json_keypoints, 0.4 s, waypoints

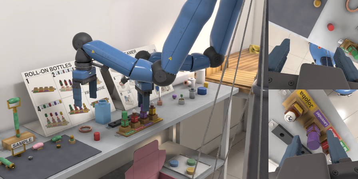R 418 4 87, 0 0 -100, -71 71 0, 54. L 522 309 207, 0 0 -100, 0 -100 0, 94. Base. Camera -252 1427 681, 43 -85 -31, -90 -45 -1
{"right": {"points": [417.7, 3.7, 207.3, 443.7, -22.4, 87.3, 391.4, 29.6, 87.3]}, "left": {"points": [522.2, 309.1, 326.9, 522.2, 252.1, 206.9, 522.2, 366.1, 206.9]}, "base": [0.0, 0.0, 0.000]}

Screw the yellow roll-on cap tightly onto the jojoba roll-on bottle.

{"right": {"points": [416.6, -4.0, 241.1, 443.2, -29.5, 121.1, 390.0, 21.6, 121.1]}, "left": {"points": [522.4, 309.2, 326.8, 522.3, 252.2, 206.8, 522.3, 366.2, 206.8]}}
